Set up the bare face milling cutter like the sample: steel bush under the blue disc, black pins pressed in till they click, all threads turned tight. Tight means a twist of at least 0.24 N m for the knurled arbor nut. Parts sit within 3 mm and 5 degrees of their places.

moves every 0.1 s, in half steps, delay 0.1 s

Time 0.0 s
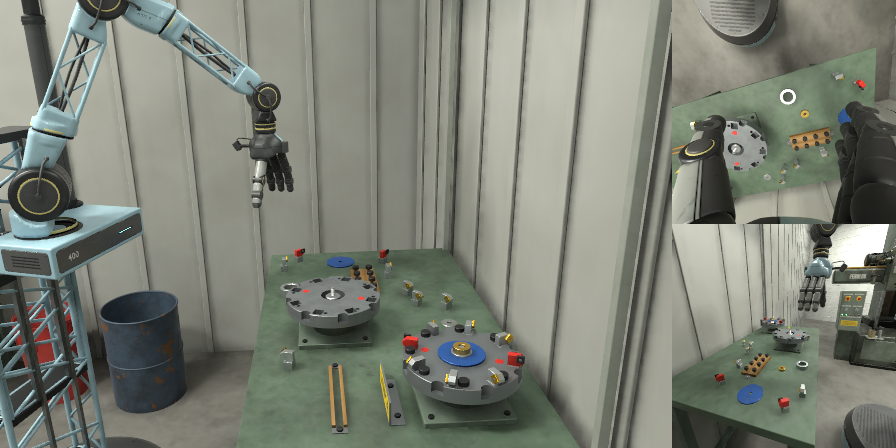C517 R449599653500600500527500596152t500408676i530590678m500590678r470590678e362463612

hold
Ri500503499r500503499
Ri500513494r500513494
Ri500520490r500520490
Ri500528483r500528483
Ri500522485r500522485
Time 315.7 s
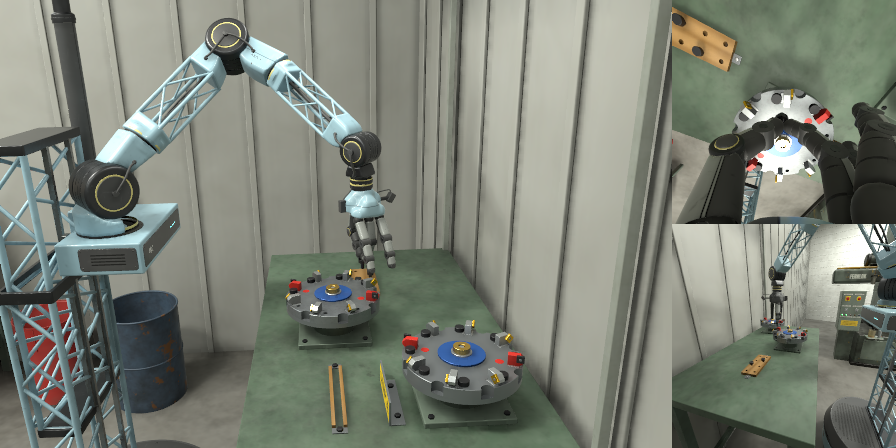C517 R514629599500600500544500410000t500487676i530597676m500509679r470598675e429494646

R482516382
R486532397
R489546432
R495550465498502500500e532528488
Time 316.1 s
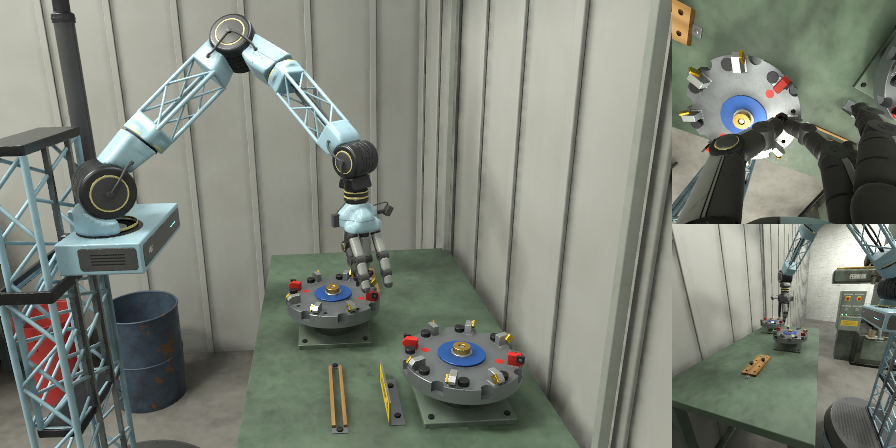C517 R510633572500600501542501409000t500487676i530597676m500509679r470598675e439495631

R497540490
R500524500
hold
hold
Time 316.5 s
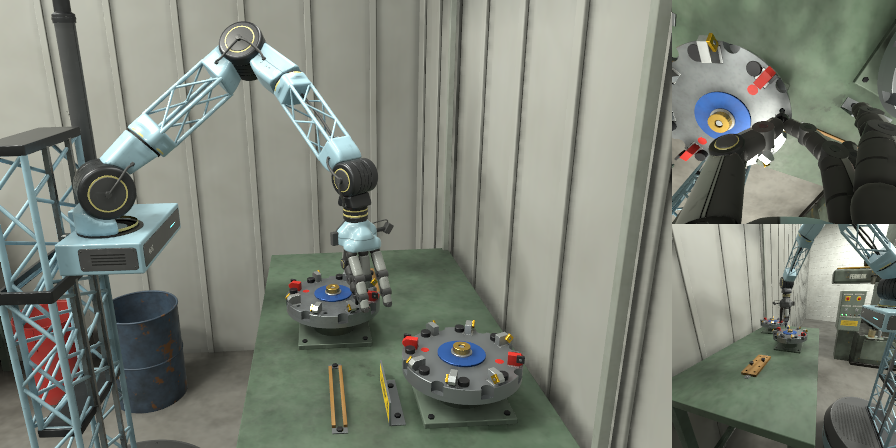C517 R510640569500600500542500409000t500487676i530597676m500509679r470598675e442498631

hold
R500500500
hold
R502504500
R502508502
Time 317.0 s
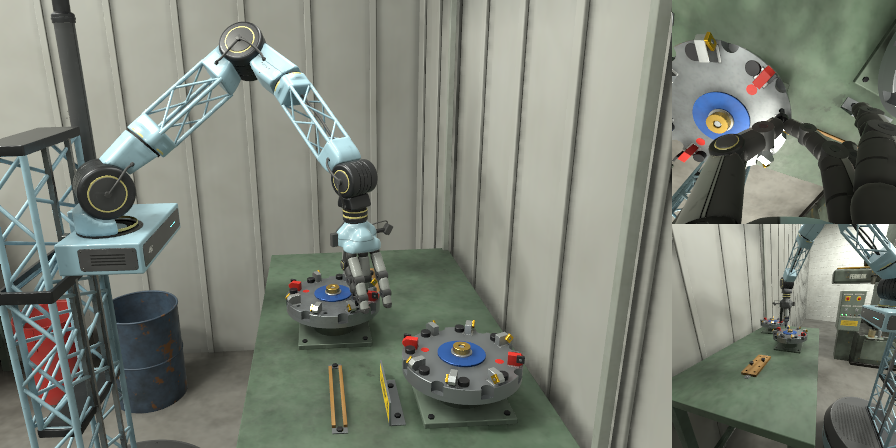C517 R510640569500600500542500409000t500487676i530597676m500509679r470598675e442498631

R502510502
R500510500
R500510500
R500510500
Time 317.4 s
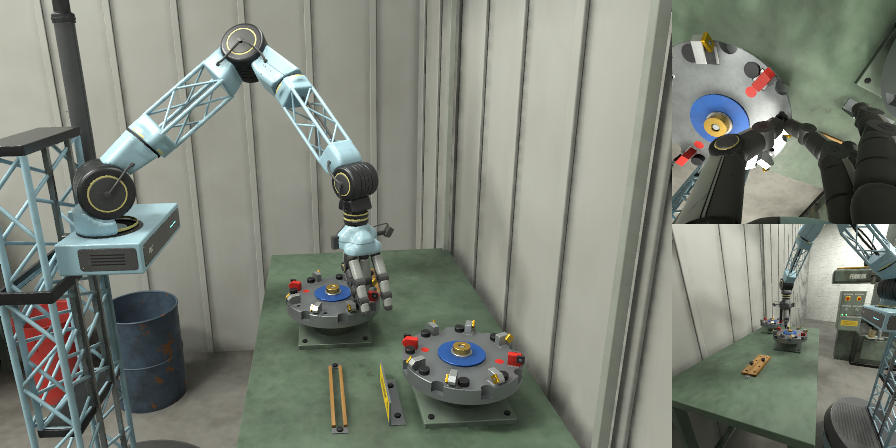C517 R510642570500600500542500409000t500487676i530597676m500509679r470598675e443499631

R500510500
R500512500
R500512500
R500514500
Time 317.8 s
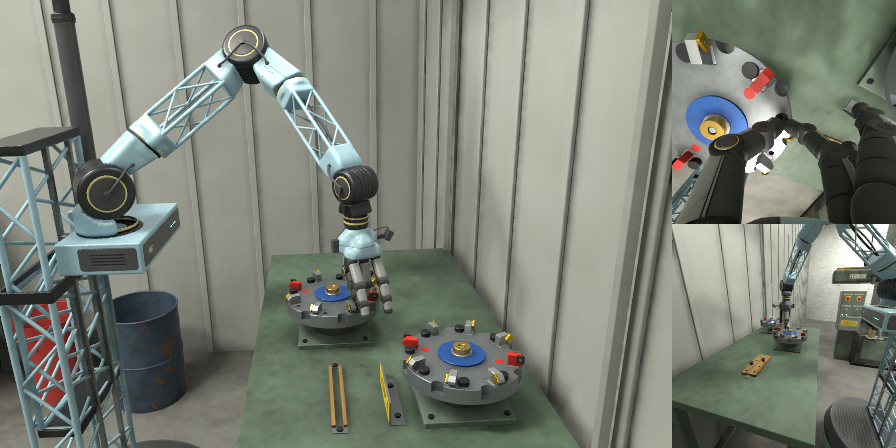C517 R510645570500600500542500409000t500487676i530597676m500509679r470598675e444500631

R500516500
R498516500
R498516500
R500520500
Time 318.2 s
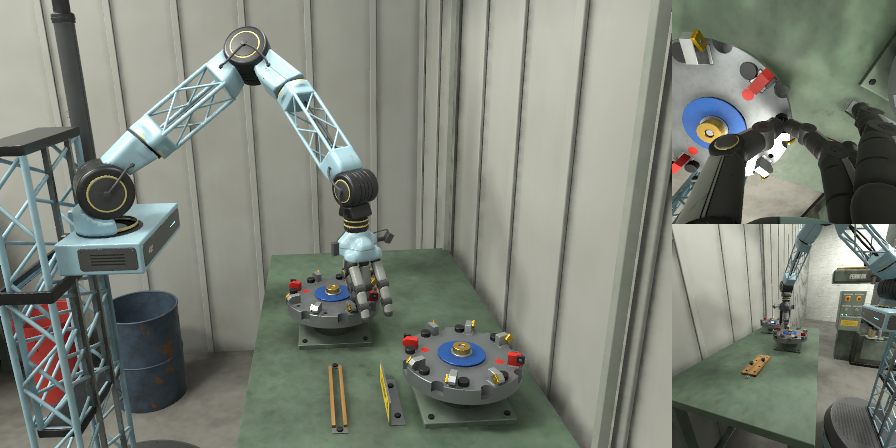C517 R510646570500600500542500409000t500487676i530597676m500509679r470598675e445501631

R500524500
R500526500
R500516500
R500510500
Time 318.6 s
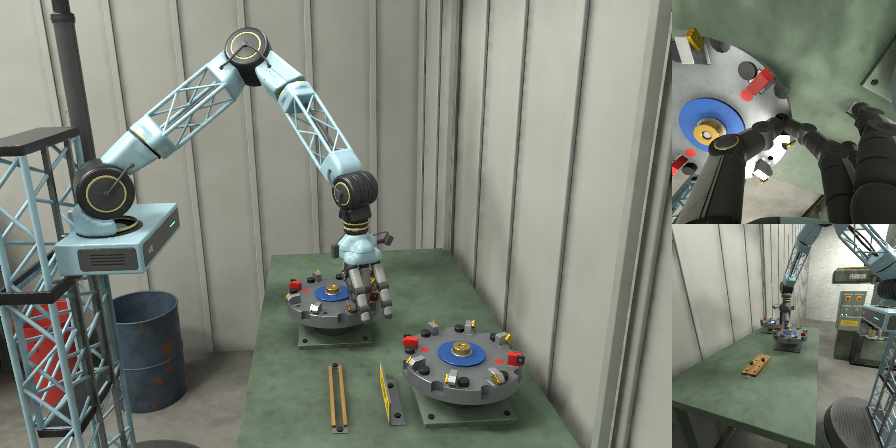C517 R510648570500600500542500409000t500487676i530597676m500509678r470598675e446502630

R500506500
hold
R498504500
hold
hold
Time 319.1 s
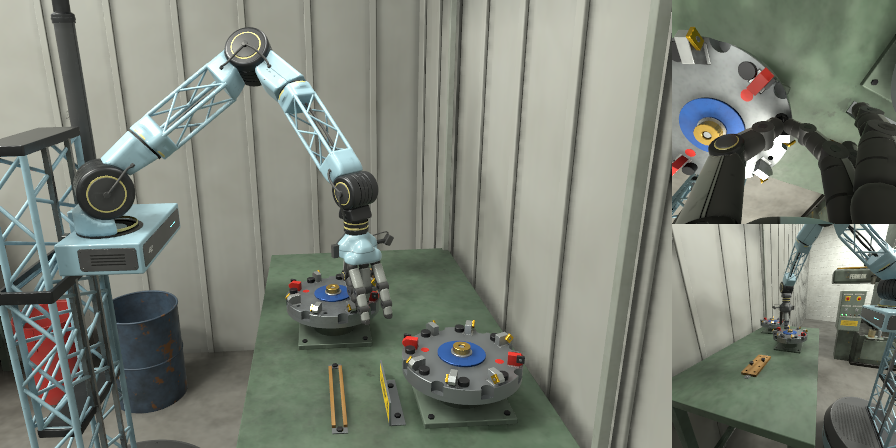C517 R510648570500600500542500409000t500487676i530597676m500509678r470598675e446502630

Rt500516493i500501499m500475487r500503498
R500502500t500509496i500511493m500486493r500512493
Rt500500499i500521487m500499498r500519487
Rt500496500i500523485m500505500r500516489
Ri500518487m500506500r500514490
